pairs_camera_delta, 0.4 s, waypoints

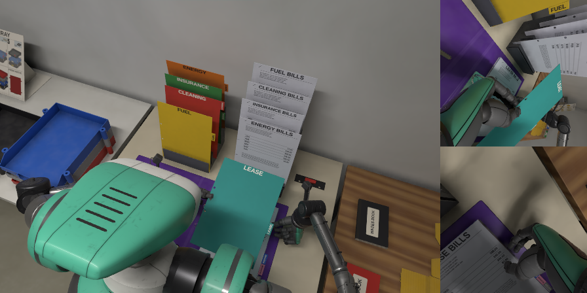R 189 290 1179, -77 30 57, 62 57 53, 24, tips 15 27 125, 24 66 125, 6 67 125, -10 41 64, -21 38 58. L -33 161 1099, 95 20 -24, -23 -6 -97, 0, tips 16 -42 123, 19 -54 125, 5 -50 123, -10 -40 61, -20 -37 56. Base. Camera 1137, 2 -62 -78

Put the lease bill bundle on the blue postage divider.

R: position x=+21 y=-14 z=-32 rotation rx=+3.9 ry=-5.0 rz=+0.3 grip=-1 index index_x=+0 index_y=+0 index_z=+0 middle middle_x=+0 middle_y=+0 middle_z=+0 ring ring_x=+0 ring_y=+0 ring_z=+1 little little_x=+0 little_y=+1 little_z=+1 | L: position x=+0 y=+0 z=+0 rotation rx=+0.0 ry=+0.1 rz=-0.1 thumb thumb_x=+3 thumb_y=-28 thumb_z=-15 index index_x=+0 index_y=+16 index_z=-7 middle middle_x=+0 middle_y=+11 middle_z=-6 ring ring_x=+0 ring_y=+0 ring_z=+0 little little_x=+1 little_y=+0 little_z=+0 | base forward=+0 left=+0 turn_left=+0.0
